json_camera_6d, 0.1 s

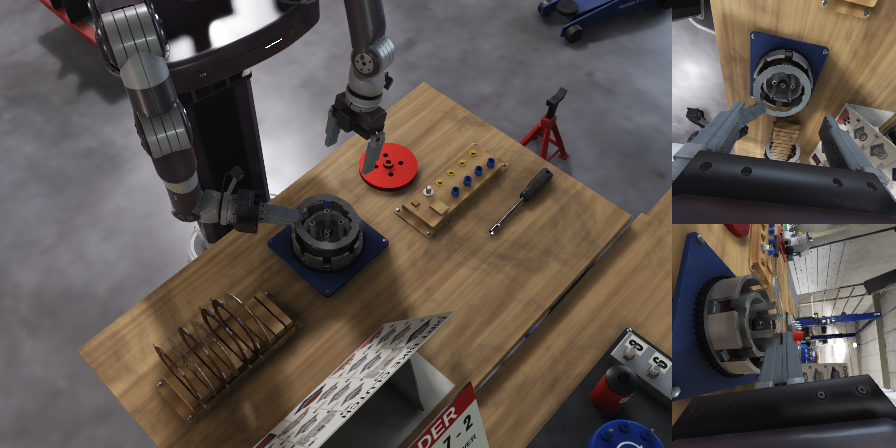R -92 -15 1488, 99 12 9, 14 -56 -82, 1. L 28 -143 1390, -17 70 69, 71 58 -41, 94. Base. Camera 2173, -2 -57 -82
{"right": {"position": [-0.092, -0.015, 1.488], "rotation": [0.049, -0.822, 0.567, 0.143, -0.556, -0.818], "gripper": 0.001}, "left": {"position": [0.028, -0.143, 1.390], "rotation": [0.687, -0.415, 0.597, 0.706, 0.575, -0.413], "gripper": 0.094}, "base": [0.000, 0.000, 0.000]}

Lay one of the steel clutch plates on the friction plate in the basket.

{"right": {"position": [-0.092, -0.010, 1.499], "rotation": [0.050, -0.822, 0.567, 0.142, -0.556, -0.819], "gripper": 0.000}, "left": {"position": [0.027, -0.143, 1.390], "rotation": [0.686, -0.415, 0.597, 0.706, 0.576, -0.411], "gripper": 0.094}, "base": [0.000, 0.000, 0.000]}
